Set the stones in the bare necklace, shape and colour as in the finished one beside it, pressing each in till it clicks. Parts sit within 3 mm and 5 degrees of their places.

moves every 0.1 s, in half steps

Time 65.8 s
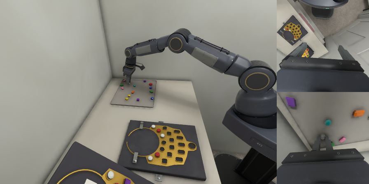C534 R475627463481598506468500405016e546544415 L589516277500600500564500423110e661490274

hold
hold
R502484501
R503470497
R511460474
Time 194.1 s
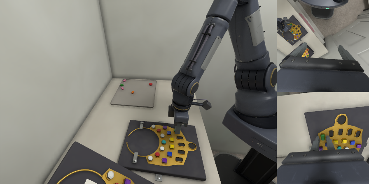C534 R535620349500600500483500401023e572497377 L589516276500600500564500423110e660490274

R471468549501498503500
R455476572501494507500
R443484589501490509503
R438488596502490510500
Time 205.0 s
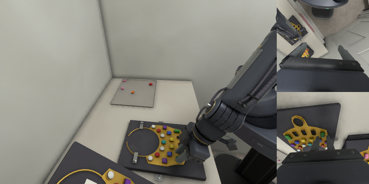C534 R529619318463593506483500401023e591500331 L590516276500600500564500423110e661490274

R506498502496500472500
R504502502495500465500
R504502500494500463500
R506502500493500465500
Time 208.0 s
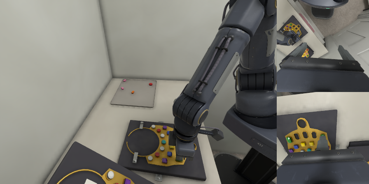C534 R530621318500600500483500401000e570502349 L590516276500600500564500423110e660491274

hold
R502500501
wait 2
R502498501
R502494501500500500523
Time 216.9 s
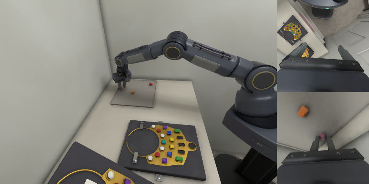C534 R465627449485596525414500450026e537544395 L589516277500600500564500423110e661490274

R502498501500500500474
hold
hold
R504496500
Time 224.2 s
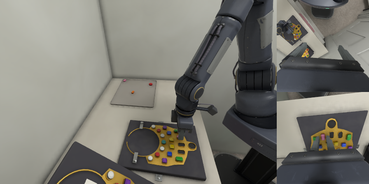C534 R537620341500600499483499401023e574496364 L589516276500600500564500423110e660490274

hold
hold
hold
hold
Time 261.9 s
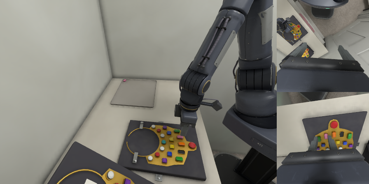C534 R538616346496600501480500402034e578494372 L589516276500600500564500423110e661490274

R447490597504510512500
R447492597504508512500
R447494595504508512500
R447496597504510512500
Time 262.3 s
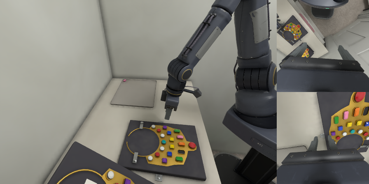C534 R526614367487599503474500404034e579494380 L589516276500600500564500423110e661490274

R448496593504510512500
R448496598505510513500
R448498598505510513500
R449498596505510513500
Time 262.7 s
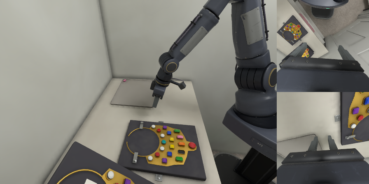C534 R514614388479597507467500406034e576496383 L589516277500600500564500423110e661490274

R446498599505510513500
R447500597505508513500
R446500599505508513500
R448500598506510511500
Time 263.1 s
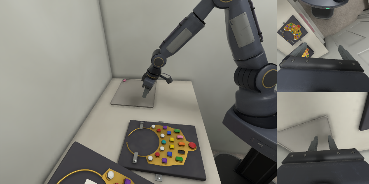C534 R502614410471595513460500408034e570500388 L589516277500600500564500423110e661490274

R448500598506510511500
R448500598505510513500
R448500598505510513500
R448502598506508511500
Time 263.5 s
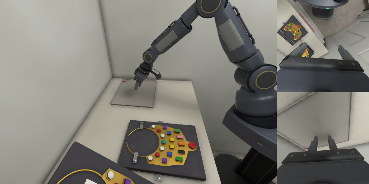C534 R490615431464591519453500412034e563507394 L589516277500600500564500423110e661490274

R450502598506508511500
R450504598506510511500
R449504596508510512500
R448506593508510512500
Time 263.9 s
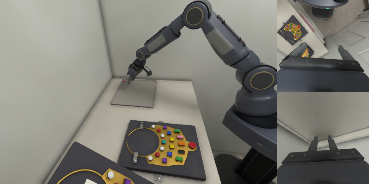C534 R479616452459588525448500415034e555517402 L589516277500600500564500423110e661490274

R449506596508510512500
R456508584506508511500
R464510572505506509500
R476510548
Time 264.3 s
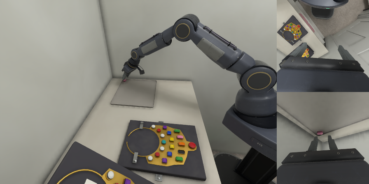C534 R469619471455583532442500418034e550531410 L589516277500600500564500423110e661490274

R485508531
R494502515
hold
hold
hold
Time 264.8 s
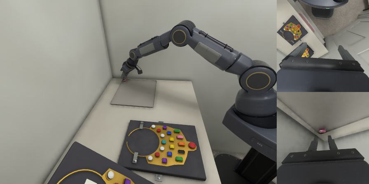C534 R467620475454583532442500418034e549536413 L589516276500600500564500423110e661490274

hold
hold
R503496499
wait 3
R503512499500502500497
R504524500501504503500
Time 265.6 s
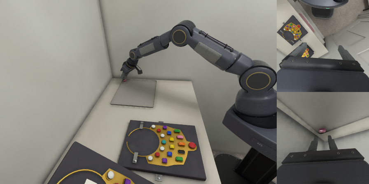C534 R467621475455583533442500419034e548536412 L589516277500600500564500423110e661490274

R504524500
R504520500500502500500
R503514499
R501506498
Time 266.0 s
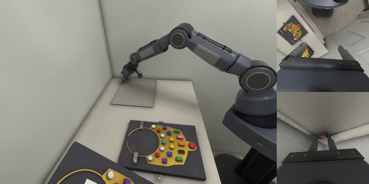C534 R467626475455583534440500420031e547538413 L589516277500600500564500423110e661490274

R503500499
hold
hold
R502498501500500500468
hold
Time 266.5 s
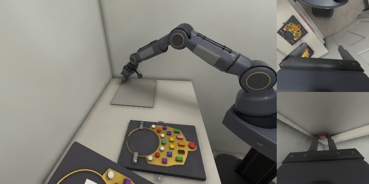C534 R467626475455583534440500420031e547539413 L589516277500600500564500423110e661490274

hold
R504496500
hold
hold
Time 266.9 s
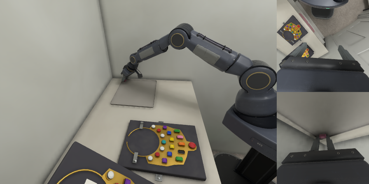C534 R467626475455583534440500420023e547539413 L589516277500600500564500423110e661490274

hold
hold
R503486499
R504472495
R513460475500496500500
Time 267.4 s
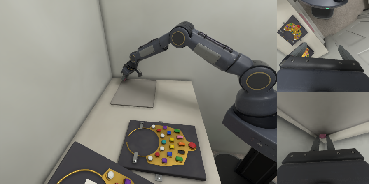C534 R467623474455583533441500420023e547537412 L589516277500600500564500423110e661490274

R522458453500492500500
R531464431500480500500
R537474411500468500500
R542478405500462500500
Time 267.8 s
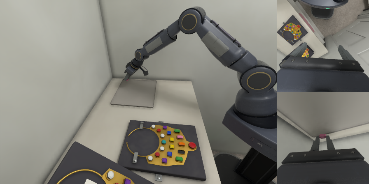C534 R474616458449582526456500410023e555522409 L589516276500600500564500423110e661490274

R541482402498460499500
R540486404498460499500
R540488404500460500500
R541488402500460500500
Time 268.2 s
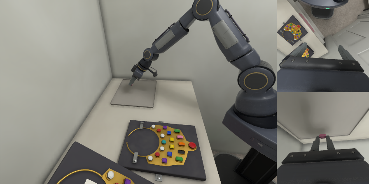C534 R482613437444582510484501401023e567512411 L589516277500600500564500423110e661490274

R543490403498460499500
R543492403498460499500
R543492403497462501500
R542492405497462501500
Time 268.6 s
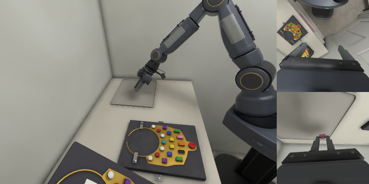C534 R491612416444582493513500401023e577507413 L589516277500600500564500423110e660490274

R543494403500460500500
R545496404500460500500
R545496404500462500500
R545496404498462499500
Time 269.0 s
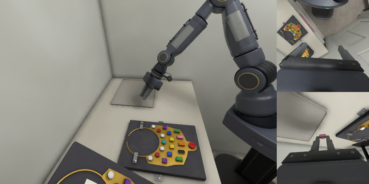C534 R500611395448583477541501409023e582504414 L589516277500600500564500423110e660490274

R545496404498462499500
R546496404500460500500
R546498404500460500500
R547498403500460500500
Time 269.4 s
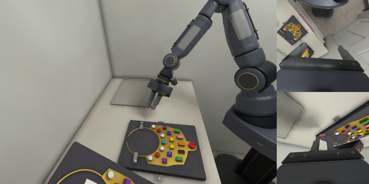C534 R510611374458583463566500425023e583503413 L589516277500600500564500423110e660490274

R547498403498462499500
R547500407498462499500
R548502405500460500500
R548502405500460500500
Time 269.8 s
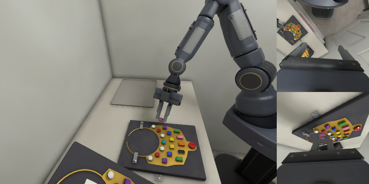C534 R520612353470583452585500447023e580504411 L589516277500600500564500423110e660490274

R549504403500462500500
R548506405500462500500
R548508412500462500500
R544510421498466499500
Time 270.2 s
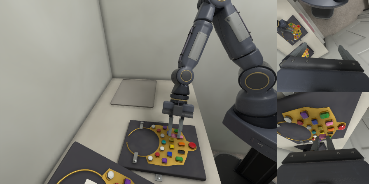C534 R530614333485583446596500473023e572506407 L589516276500600500564500423110e660490274

R536510435498472499500
R524510452499484502500
R515508469499494502500
R511504485
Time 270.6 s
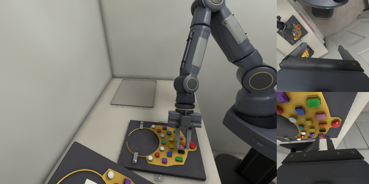C534 R534616324491582444599500484023e565509403 L589516276500600500564500423110e661490274

hold
hold
hold
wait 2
R500510500
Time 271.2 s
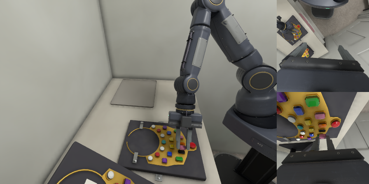C534 R534616324491582444599500484023e564509402 L589516276500600500564500423110e661490274

R500522500
R502522501
R502516501
R502510501
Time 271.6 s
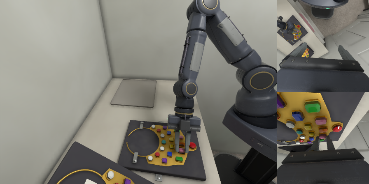C534 R534621324491582444599500484023e561512402 L589516277500600500564500423110e661490274

R503506499502500501510
R504502502503502499508
R503500503
R501500503500500500500
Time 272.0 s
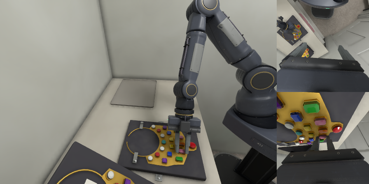C534 R534622323491583444599500483026e560512401 L589516276500600500564500423110e661490274

hold
R502498501
hold
hold
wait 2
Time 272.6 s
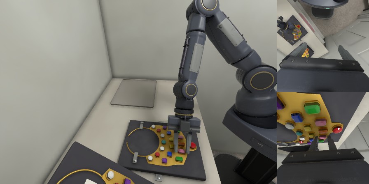C534 R534622324491583444599500483031e560513402 L589516277500600500564500423110e661490274

R503486499
R503478499503500499500
R504484502514500497500
R504496502525500497500
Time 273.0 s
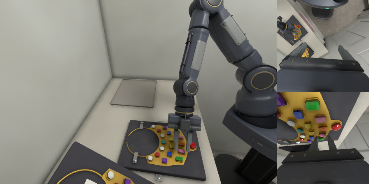C534 R534619324492585448599500483031e562509398 L589516277500600500564500423110e661490274

R503500499530500495500
R502502501531500493500
R500502504533500494500
R503500503532500496500
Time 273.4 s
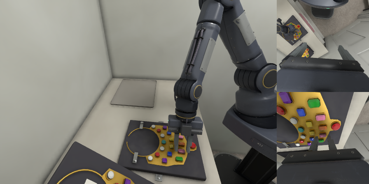C534 R534620324495595468599499483031e564503383 L589516276500600500564500423110e660490274

R503500503532500496500
R503500503532500496500
R501500503532500496500
R502500501530500495500
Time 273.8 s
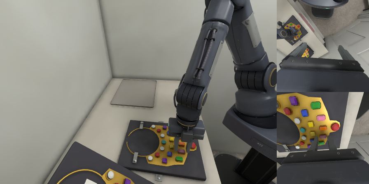C534 R534620325499600492599500483031e564502371 L589516276500600500564500423110e661490274

R502500501519500497500
hold
hold
R502498501500500500469
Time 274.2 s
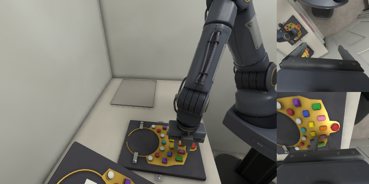C534 R534620325500600500599500483031e563503368 L589516277500600500564500423110e661490274

hold
hold
hold
hold
hold
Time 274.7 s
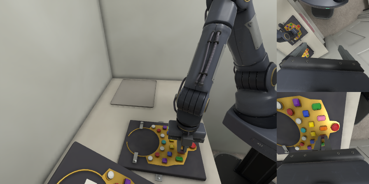C534 R534620325500600500599500483003e563503367 L589516276500600500564500423110e661490274

hold
hold
hold
R502502501
R502504501
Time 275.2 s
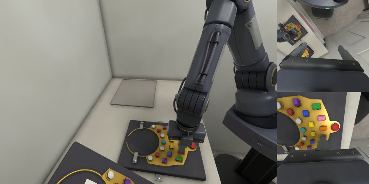C534 R534621325500600500599500483000e563503367 L589516276500600500564500423110e661490274

R504506502
hold
hold
R502512501
R504520502
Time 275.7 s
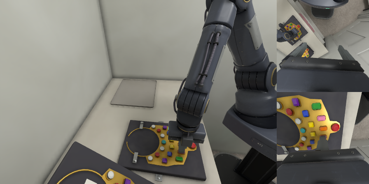C534 R534621325500600500599500483000e563503367 L590516276500600500564500423110e661490274

R504524502
R504530502
hold
R504528502
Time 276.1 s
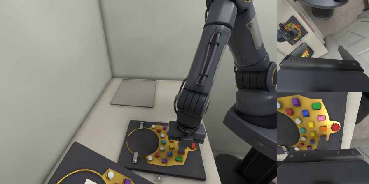C534 R534621325499600500599501483000e563503367 L590516277500600500564500423110e661490274

R504516502
R504504502
R504502502
hold
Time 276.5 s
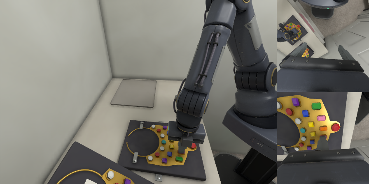C534 R534621325500600500599500483000e563503367 L589516276500600500564500423110e660490274

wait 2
R504498502
R504494502500500500531
hold
R503496499
